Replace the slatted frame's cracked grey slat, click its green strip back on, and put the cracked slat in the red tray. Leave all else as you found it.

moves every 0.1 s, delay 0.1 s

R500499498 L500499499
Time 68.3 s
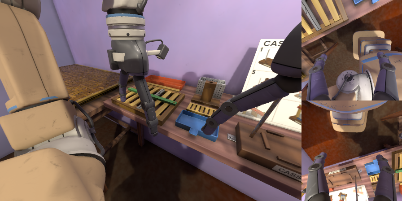C531 R532530264500600500443500582126t500426646i500574647e549488211 L489538301500600500557500418126t500575646i500426647e435480310 E555531

R500498498 L499497498
R499494498e500497501 L499494498e500495499
R499489498e499491500 L499489498e500490500
R499484498e498486500 L499484498e501485501
R499480498e498483501 L500480499e501481501
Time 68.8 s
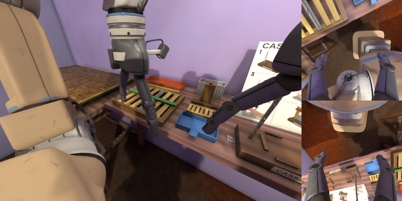C531 R533529264500600500443500582126t500426646i500574647e549488211 L490537301500600499557500418126t500575646i500426647e435480310 E555531

R499477499501500500500e498482501 L500477499501500499500e500478500
R500473499e498480500 L499474498e500477496
R500473498e497480498 L499473498e498478496
R500475498e496478498 L498473497501500499500e496478496
R500476499e496478498 L496472497501500499500e493478496
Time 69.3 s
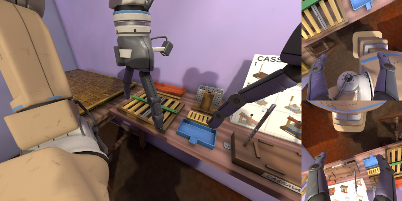C531 R535528266500600500443500582126t500426646i500574647e551488212 L492536303502600500557499418126t500575646i500426647e437480310 E555531

R500477499500500499500e497479500 L496473496501500499500e494478496
R500477498e497480500 L497473496502500499500e494478496
R500478498e498480500 L497474496502500499500e495478496
R500477499e498480500 L496473496501500499500e494478496
R500475499e498479499 L496472496501500499500e492479495
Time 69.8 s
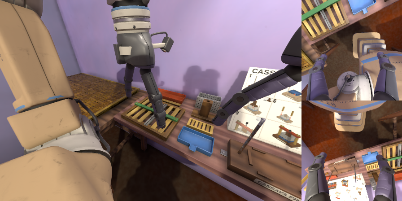C531 R538529268501600500443500582126t500426646i500574647e552489213 L493535303505600502557499418126t500575646i500426647e436480309 E555531

R499475498e497478498 L496471497501500498500e493478495
R499476498e497477498 L497472496502500499500e494478496
R500477498e497477498 L497473496502500499500e496478497
R501477499e497477498 L497474497e496478497
R500476499e497477498 L497473497501500499500e495478497
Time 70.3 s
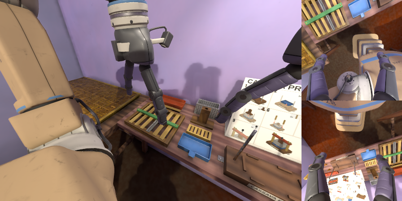C531 R541529270501600500443500582126t500426646i500574647e552488213 L493533304508600505557499418126t500575646i500426647e435480308 E555531

R500477499e497477498 L497474496e496478498
R500477498e497477497 L497474496501500499500e496478498
R500477498e497477497 L497474497e495479497
R500476498e497477497 L497473497501500499500e495478497
R500477499500500501500e497477497 L498474497e496478498
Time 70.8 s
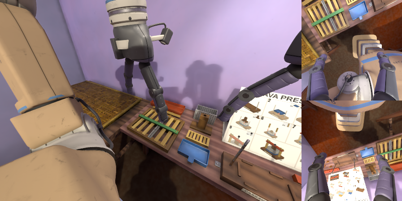C531 R543529271501600500443500582126t500426646i500574647e552488213 L494532304510599506557499418126t500575646i500426647e434480308 E555531

R500478499e497477498 L498475497501500500500e498479499
R500479498e497477498 L498477497501500500500e498478500
R500484498e495478498 L498482497e498481504
R500489498e496485499 L499488498501500499500e498488504
R500493499e499494500 L499493498e499494502
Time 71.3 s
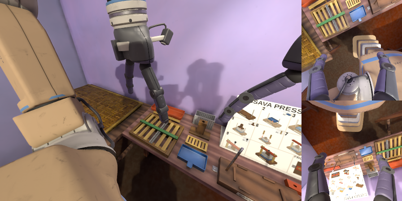C531 R544531272500600500443500582126t500426646i500574647e552487213 L494533304511599507557500418126t500575646i500426647e434481309 E555531

R500496499e500500501 L500496498
hold
hold
hold
hold
B502502502
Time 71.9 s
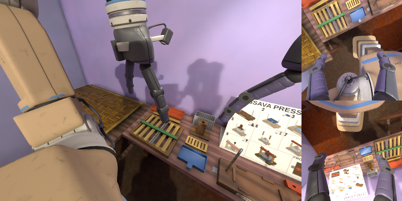C531 R544531272500600500443500582126t500426646i500574647e552487212 L494533304512599507557499418126t500575646i500426647e434481309 E555531

B507507508
B515515517
B523524527
B530532537
B535538543
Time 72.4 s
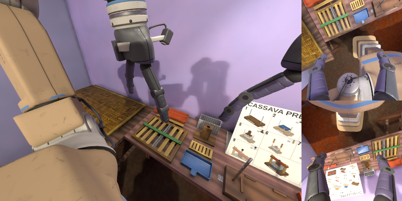C531 R544531273500600500443500582126t500426646i500574647e552487217 L495533305511599508557500418126t500575646i500426647e433481312 E555531

B540544549
B542547551
B544549554
B542547552
B540544549
